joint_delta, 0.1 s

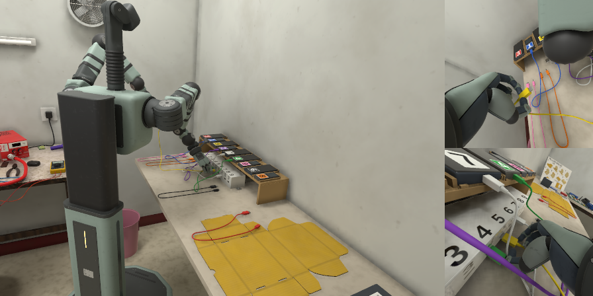R joints 105 -6 20 97 62 -23 138, 416 -272 22, 28 -30 -91, -70 -71 2, 13, tips 17 21 91, 14 56 91, 6 36 62, -8 34 55. L joints 145 5 34 124 16 11 -1, 450 18 201, -5 -12 -99, -94 34 1, 2, tips 17 -28 90, 19 -48 92, 5 -38 53, -9 -36 47. Torso joints 751. Base. Camera -886 -720 647, 90 27 -33, 31 -95 8

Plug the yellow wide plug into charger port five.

R489482505505515519544501t499499501i500500500m500500500r500500500 L500500500500500500500498t502490495i499510493m500500500r500500500 B500500500
